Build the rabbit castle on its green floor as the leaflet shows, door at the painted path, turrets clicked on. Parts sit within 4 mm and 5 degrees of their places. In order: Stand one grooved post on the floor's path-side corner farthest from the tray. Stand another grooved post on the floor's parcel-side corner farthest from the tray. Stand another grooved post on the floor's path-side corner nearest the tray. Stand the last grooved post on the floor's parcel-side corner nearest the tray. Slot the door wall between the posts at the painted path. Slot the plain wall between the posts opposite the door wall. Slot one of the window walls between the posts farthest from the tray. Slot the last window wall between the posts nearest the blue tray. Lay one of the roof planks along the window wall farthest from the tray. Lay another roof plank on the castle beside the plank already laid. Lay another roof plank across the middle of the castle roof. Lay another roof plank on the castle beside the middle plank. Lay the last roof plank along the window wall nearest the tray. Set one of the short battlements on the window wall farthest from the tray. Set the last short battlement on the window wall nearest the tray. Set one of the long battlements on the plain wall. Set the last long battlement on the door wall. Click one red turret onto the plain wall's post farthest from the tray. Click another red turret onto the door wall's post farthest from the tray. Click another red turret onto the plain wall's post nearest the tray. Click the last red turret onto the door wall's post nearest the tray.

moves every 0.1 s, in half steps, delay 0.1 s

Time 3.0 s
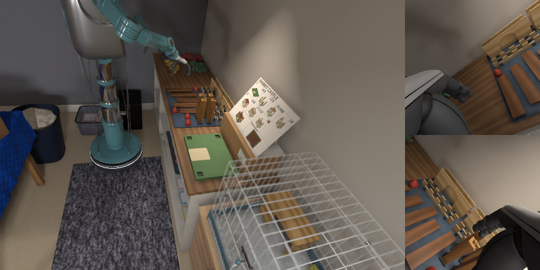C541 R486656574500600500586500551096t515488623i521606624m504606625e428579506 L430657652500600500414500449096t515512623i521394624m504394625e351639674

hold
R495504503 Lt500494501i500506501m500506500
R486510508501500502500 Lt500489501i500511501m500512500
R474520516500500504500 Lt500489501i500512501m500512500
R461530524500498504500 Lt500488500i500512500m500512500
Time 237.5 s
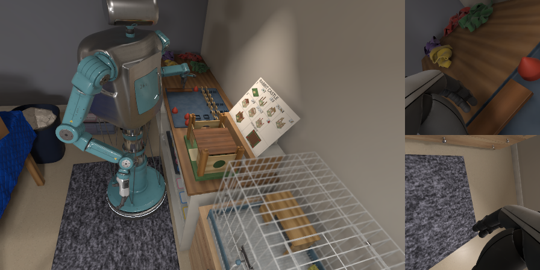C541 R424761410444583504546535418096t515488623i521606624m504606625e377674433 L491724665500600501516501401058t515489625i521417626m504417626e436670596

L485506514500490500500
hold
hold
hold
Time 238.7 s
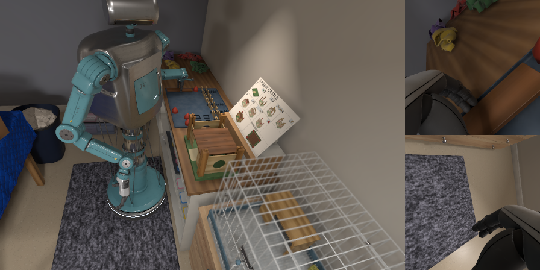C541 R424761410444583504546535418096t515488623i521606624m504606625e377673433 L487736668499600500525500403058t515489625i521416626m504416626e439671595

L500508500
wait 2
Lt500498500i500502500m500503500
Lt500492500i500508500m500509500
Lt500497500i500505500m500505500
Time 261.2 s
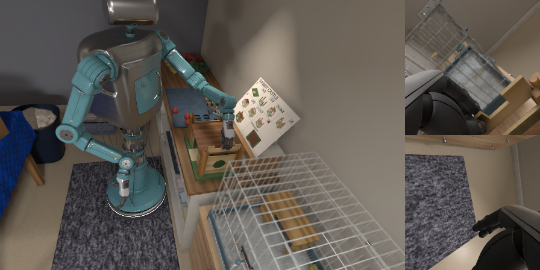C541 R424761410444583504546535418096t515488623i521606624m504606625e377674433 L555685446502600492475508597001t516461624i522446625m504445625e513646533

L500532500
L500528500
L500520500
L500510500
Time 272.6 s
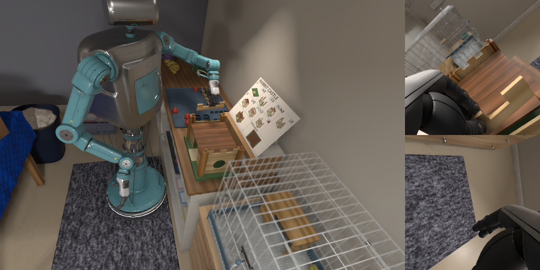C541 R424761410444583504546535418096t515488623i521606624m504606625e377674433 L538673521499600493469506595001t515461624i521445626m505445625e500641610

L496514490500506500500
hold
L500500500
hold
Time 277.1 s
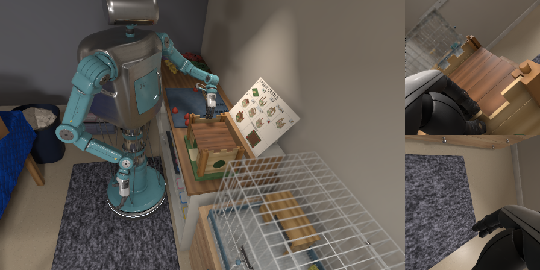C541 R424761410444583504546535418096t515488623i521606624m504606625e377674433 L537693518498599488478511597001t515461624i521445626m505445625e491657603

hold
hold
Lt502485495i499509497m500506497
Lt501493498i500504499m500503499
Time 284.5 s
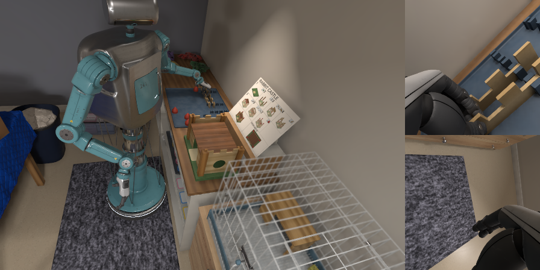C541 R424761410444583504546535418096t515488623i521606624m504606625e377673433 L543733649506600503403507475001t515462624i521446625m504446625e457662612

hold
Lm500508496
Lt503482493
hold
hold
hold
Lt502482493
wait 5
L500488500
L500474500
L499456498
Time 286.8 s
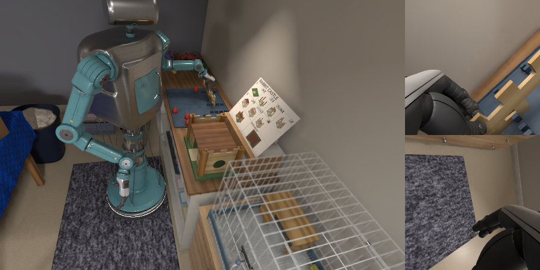C541 R424761410444583504546535418096t515488623i521606624m504606625e377673433 L546706630507600502403507475000t516462624i521446625m504447626e448662611

L520444391
L520444391
L520442391
L521442393
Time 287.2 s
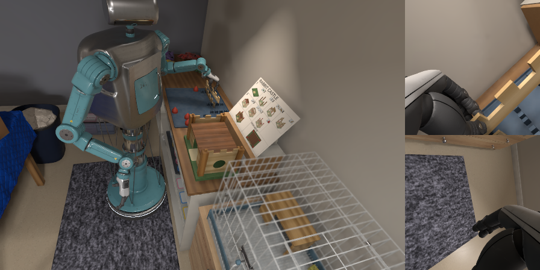C541 R424761410444583504546535418096t515488623i521606624m504606625e377673433 L550694607507600502403507475000t516462624i521446625m504447625e453666607

L521444393
L520444391497500499500
L520444391
L522450390
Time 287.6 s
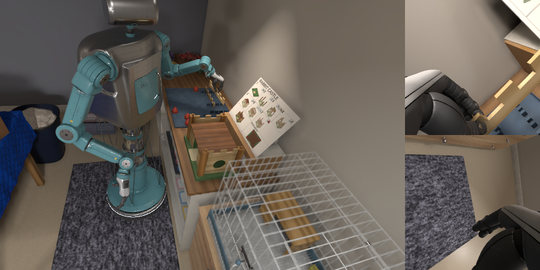C541 R424761410444583504546535418096t515488623i521606624m504606625e377674433 L554681583507600501404507475000t516462624i521446625m504447625e467668602

L521458389
L521470386
L522482383
L521492379
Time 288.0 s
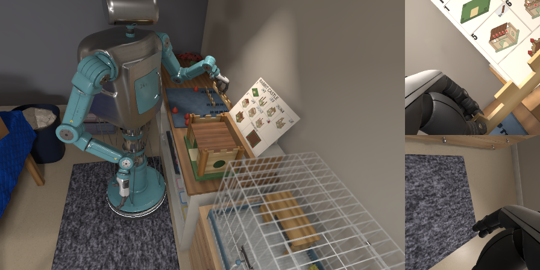C541 R424761410444583504546535418096t515488623i521606624m504606625e377674433 L559672559507600501404507475000t516462624i521446625m504447625e486668591

L523498378497502499500
L523500378
L521500379
L521500379497500499500
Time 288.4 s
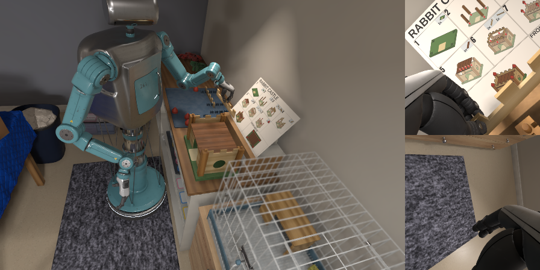C541 R424761410444583504546535418096t515488623i521606624m504606625e377674433 L563671533507600501403507475000t516462624i521446625m504447625e497668571

L521500379
L521502379
L520506384
L518512400e512472432
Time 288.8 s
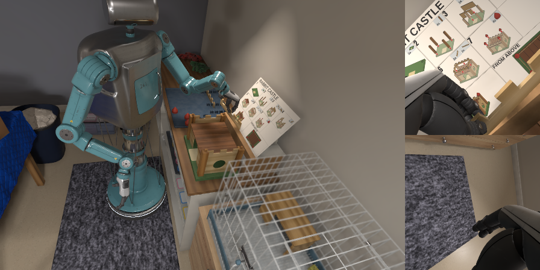C541 R424761410444583504546535418096t515488623i521606624m504606625e377674433 L568672506507600500403507475000t516462624i521446625m504447625e503663550

L513516419
L510516447
L505514471
L503508489
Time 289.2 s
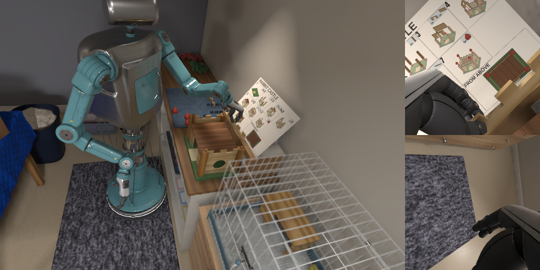C541 R424761410444583504546535418096t515488623i521606624m504606625e377674433 L571674488507600500403507475000t516462624i521446625m504447625e505658537

hold
hold
hold
L501504502500504500500
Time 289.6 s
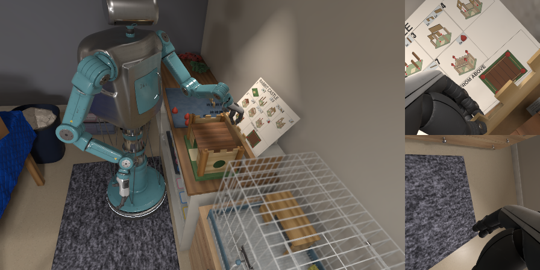C541 R424761410444583504546535418096t515488623i521606624m504606625e377674433 L571675487508600499403507475000t516462624i521446625m504447625e505658536

L501508502501506502500
L499512503503508505500
L500514500503510505500
L500514500
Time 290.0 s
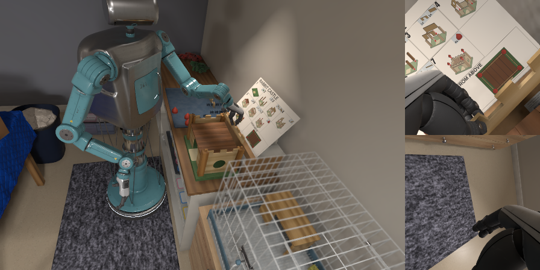C541 R424761410444583504546535418096t515488623i521606624m504606625e377674433 L571677487505600501402505480000t516462624i521446625m504447625e505658537

L500510500
hold
hold
hold
L499500498503500501500
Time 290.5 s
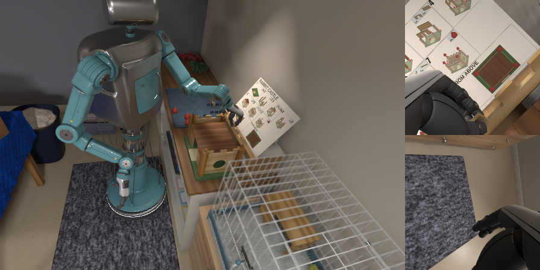C541 R424761410444583504546535418096t515488623i521606624m504606625e377674433 L571679487505600501402505482000t516462624i521446625m504447625e504659538

L499502498
L499504498
L500508500
L499508503
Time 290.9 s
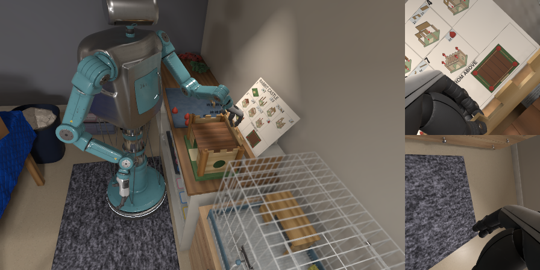C541 R424761410444583504546535418096t515488623i521606624m504606625e377674433 L571680487505600502402505482000t516462624i521446625m504447625e504658537

L499504506
L499502506503500501500
L499506503
L501508497503500501500
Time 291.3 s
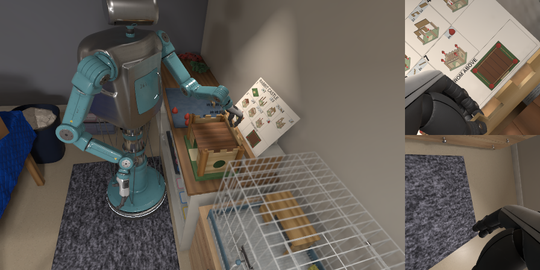C541 R424761410444583504546535418096t515488623i521606624m504606625e377674433 L571681488504600503402505482000t516462624i521446625m504447625e504659538

L501510494503500501500
L500508496
hold
L500500500
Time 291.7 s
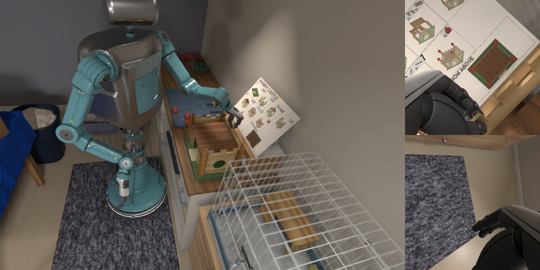C541 R424761410444583504546535418096t515488623i521606624m504606625e377674433 L571683487504600505402505482000t516462624i521446625m504447625e504659537

hold
hold
L500508500
L500518500
L500528500
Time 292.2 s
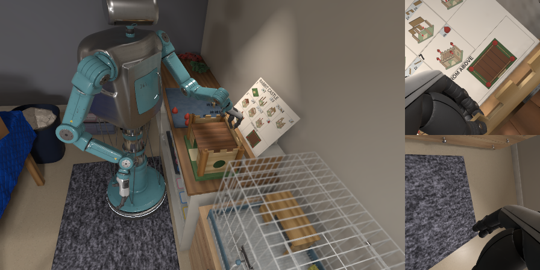C541 R424761410444583504546535418096t515488623i521606624m504606625e377674433 L571684487504600504402505482000t516462624i521446625m504447625e504659537

L500534500
L500532500
L500528500
L500520500
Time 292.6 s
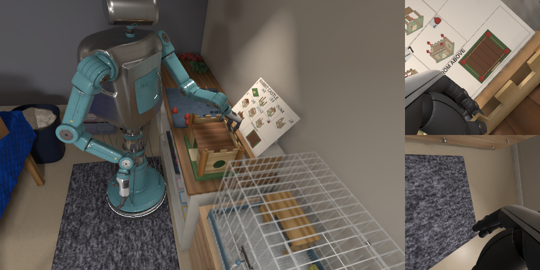C541 R424761410444583504546535418096t515488623i521606624m504606625e377674433 L571691487504600504402505482000t516462624i521446625m504447625e502661538

L500510500
L500502500
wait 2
Lt502486495i499509496m500506497
Lt501495499i500503499m500502499
Lt500501500i500499500m500499500
Lt500501500i500499500
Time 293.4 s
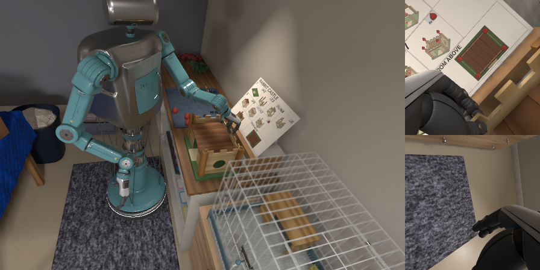C541 R424761410444583504546535418096t515488623i521606624m504606625e377674433 L571693487504600504402505482002t516463624i521446625m504446626e501661538

Lt500502500i500498500m500498500
Lt500502500i500498500m500498500
Lt500506500i500494500m500493500
Lt500507500i500493500m500491500
Lt500505500
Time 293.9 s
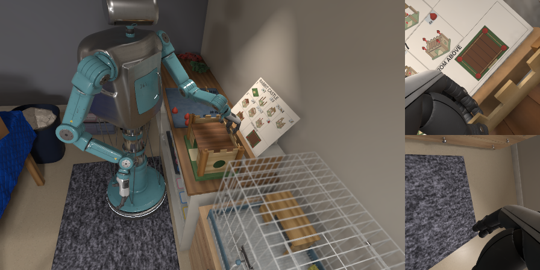C541 R424761410444583504546535418096t515488623i521606624m504606625e377674433 L571693487504600504402505482011t516467624i521441625m504441626e501661538

hold
Li500498500
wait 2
L500490500t499500500
L500476500
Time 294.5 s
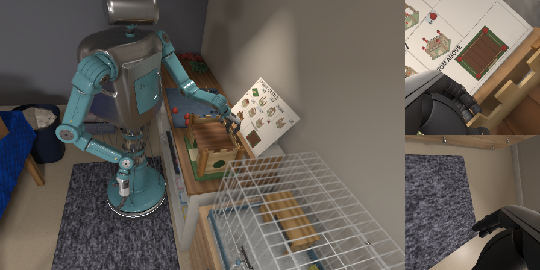C541 R424761410444583504546535418096t515488623i521606624m504606625e377674433 L571693487504600504402505482020t516471624i521436625m504435626e501661538

L500458500
L498444504
L493438519e516490514
L486444539
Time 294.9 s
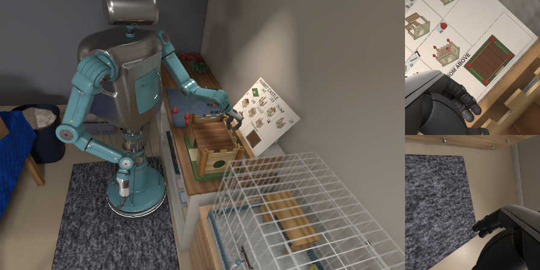C541 R424761410444583504546535418096t515488623i521606624m504606625e377674433 L571684488504600504402505482020t515471624i521436625m504435626e503660537

L477464566
L469484587
L464498602500498500500
L462508613
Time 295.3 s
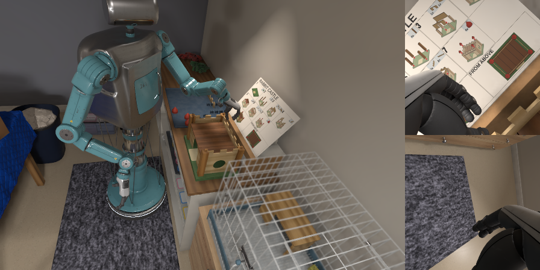C541 R424761410444583504546535418096t515488623i521606624m504606625e377673433 L566676501505600504402505482020t515471624i521436625m504435626e503663548

L462514617
L462516617501498502500
L465522615
L470530615500498500500e440510605
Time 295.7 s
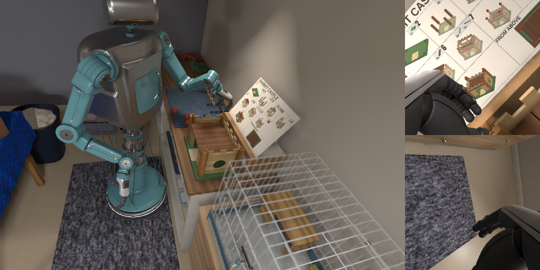C541 R424761410444583504546535418096t515488623i521606624m504606625e377673433 L558678525505600504402506481020t515471624i521436625m504435626e495670568

L473536616e431502606
L474540615500498500500e423494599
L478544612
L480546613500498500500
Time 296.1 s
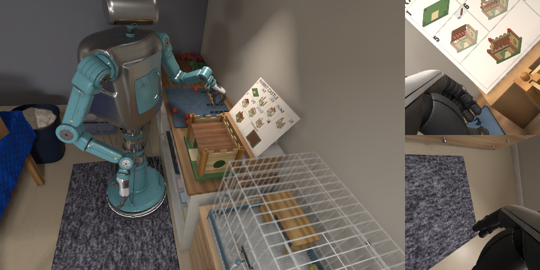C541 R424761410444583504546535418096t515488623i521606624m504606625e377673433 L552685550505600503402506480020t515471624i521436625m504435626e480671590

L483544614
L486544614500498500500
L490544614
L493544615500498500500
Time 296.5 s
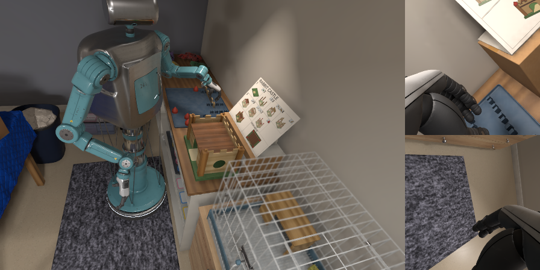C541 R424761410444583504546535418096t515488623i521606624m504606625e377673433 L549695575505600503402505479020t515471624i521436625m504435626e462666606

L495544614
L498544614501498497500
L500544615501498497500
L503544616
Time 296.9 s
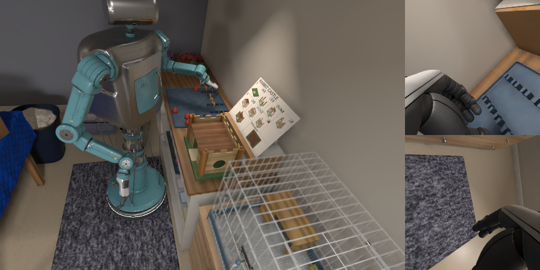C541 R424761410444583504546535418096t515488623i521606624m504606625e377673433 L548704599505600502403506478020t515471624i521436625m504435626e451660614

L507544613500498500500
L508546612
L509546614500498500500e527468528
L508544612499498498500e538466528
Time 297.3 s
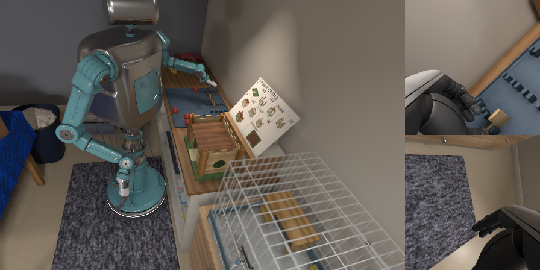C541 R424761410444583504546535418096t515488623i521606624m504606625e377673433 L549714624506600502403506477020t515471624i521436625m504435626e452654619

L509540602
L510532588
L508524566502498499500
L504514545
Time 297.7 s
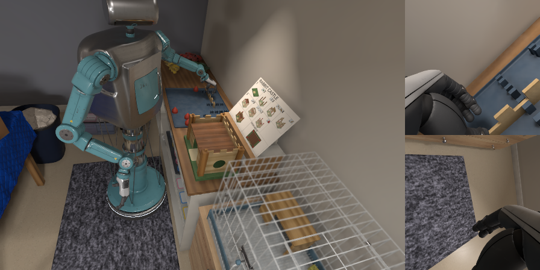C541 R424760410444583504546535418096t515488623i521606624m504606625e377674433 L551723646506600501403506476020t515471624i521436625m504435626e461647624

L501508521
hold
L500500500
hold
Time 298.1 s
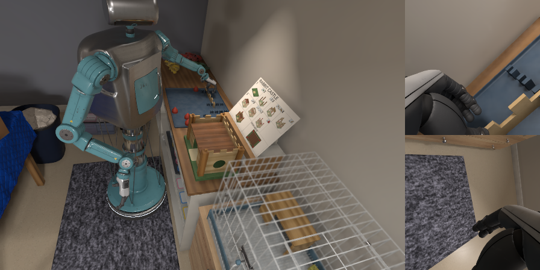C541 R424761410444583504546535418096t515488623i521606624m504606625e377674433 L552724652507600502403507476020t515471624i521436625m504435626e465647623

L500502500
L500508500
L499516498500498500500
L499528498
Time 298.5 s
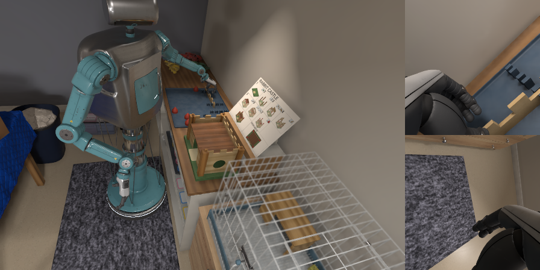C541 R424761410444583504546535418096t515488623i521606624m504606625e377674433 L552726652507600502403507476020t515471624i521436625m504435626e465647623

L501536497
L500530500
L500522500
hold
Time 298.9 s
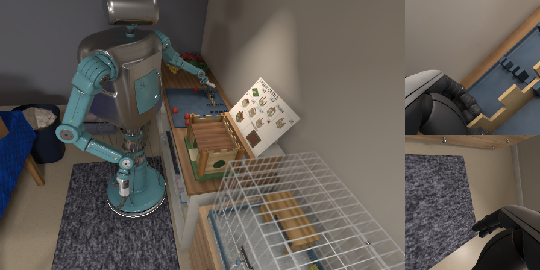C541 R424761410444583504546535418096t515488623i521606624m504606625e377674433 L552732652507600502403507475020t515471624i521436625m504435626e468651620

hold
L500500500
hold
Lt500497500i500502500m500504499
Lt500495500i500504500m500506499
Lt500495500m500506500
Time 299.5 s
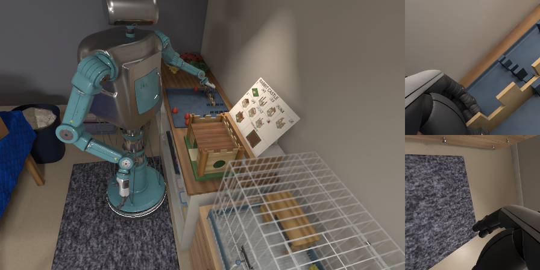C541 R424761410444583504546535418096t515488623i521606624m504606625e377674433 L552733652507600502403507475020t515470624i521436625m504436626e469652619

Lt500495500i500504500m500505500
Lt500496500i500504500m500505500
Lt500496500i500504500m500505500
Lt500495500i500504500m500503500
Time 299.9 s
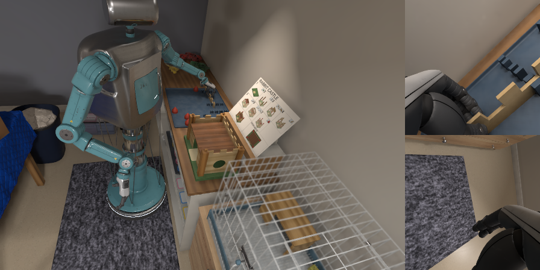C541 R424761410444583504546535418096t515488623i521606624m504606625e377674433 L552733652507600502403507475008t515465624i521441625m504443625e469652619

Lt500495500i500504500m500500499
Lt500500499i500505500m500499499
Lt500496499i500502500m500503499
Lt501489496i500506497m500506498
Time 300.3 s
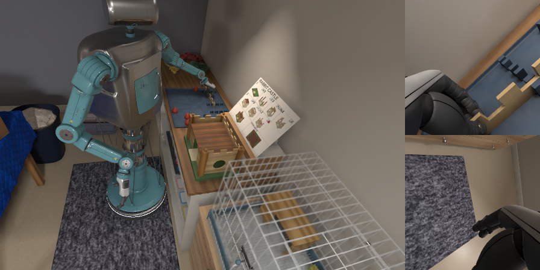C541 R424761410444583504546535418096t515488623i521606624m504606625e377674433 L552733652507600502403507475004t515462625i521444626m504443625e469652619

Lt502482493i499510495m501508497
Lt502480492i499512495m501508497
hold
Li499512495
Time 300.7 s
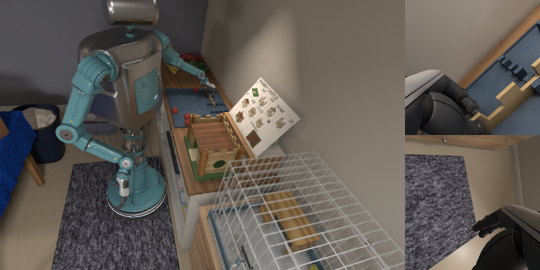C541 R424761410444583504546535418096t515488623i521606624m504606625e377674433 L552733652507600502403507475001t515460624i521445625m504444625e469652619

Lm500508496
hold
Lt503482493
hold
hold
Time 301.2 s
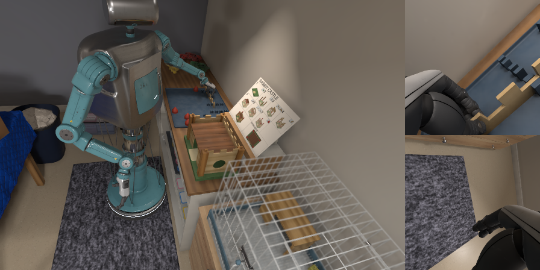C541 R424761410444583504546535418096t515488623i521606624m504606625e377674433 L552733652507600502403507475001t515461624i521445625m504445625e469652619

hold
Lt504481493
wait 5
L500490500
L500476500
L500454500
L500438500
